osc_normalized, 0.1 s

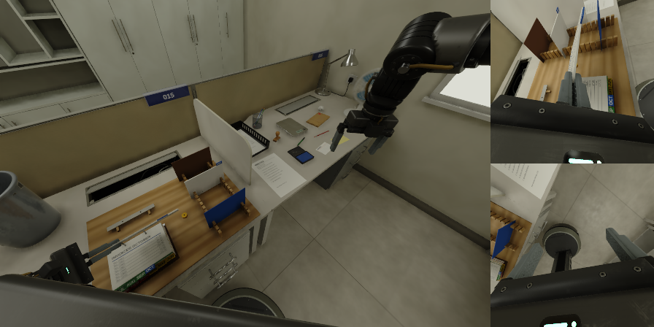R 569 -285 428, 0 0 -100, 0 -100 0, 110. L 248 432 235, 80 -41 -45, -60 -58 -54, 4. Base. Camera 130 10 776, 69 8 -72, 12 -99 0

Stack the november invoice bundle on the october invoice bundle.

[0.000, 0.000, 0.000, 0.000, 0.000, 0.000, -1.00, -0.039, 0.022, -0.035, 0.078, -0.081, -0.002, 0.99, 0.000, 0.000, 0.000]
